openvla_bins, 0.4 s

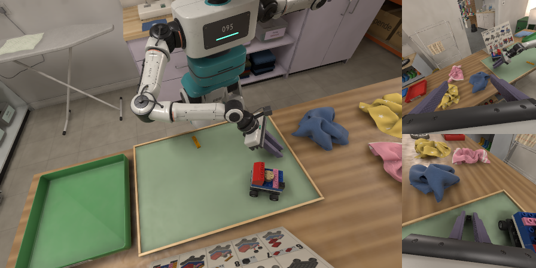R 299 66 718, 74 54 40, -29 79 -54, 23. L 505 -472 617, 5 100 -6, -97 7 23, 128. Base. Camera 674, -9 -59 -80

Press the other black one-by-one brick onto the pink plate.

126 123 120 128 128 128 1 128 128 128 128 128 128 255 128 128 128
